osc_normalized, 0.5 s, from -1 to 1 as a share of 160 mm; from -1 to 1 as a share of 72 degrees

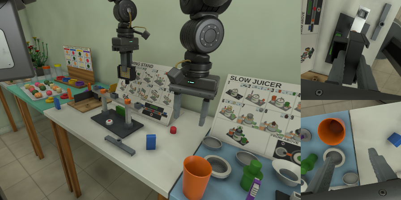R 433 -376 234, 0 0 -100, -32 95 0, 60. L 454 -31 303, 0 0 -100, -95 -31 0, 20. Base. Camera 109 -587 448, 60 69 -41, 76 -64 2

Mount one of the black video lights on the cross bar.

[0.001, -0.002, -0.001, 0.000, 0.000, 0.000, -0.09, 0.014, -0.362, -0.288, 0.007, 0.002, -0.094, 0.73, 0.000, 0.000, 0.000]
